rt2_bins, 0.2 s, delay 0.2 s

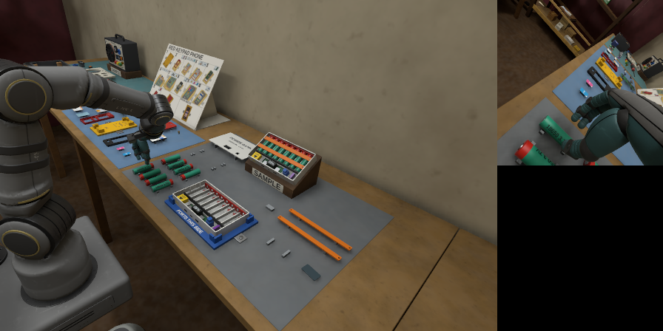R 364 187 45, 0 0 -100, 0 100 0, 26, tips 12 20 105, 20 59 106, 5 59 106. Base. Camera 51 -585 508, 60 61 -52, 73 -68 6

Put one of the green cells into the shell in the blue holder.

0 128 128 121 128 128 128 170 128 128 128 128 128 128 128 128 128 128 128 128
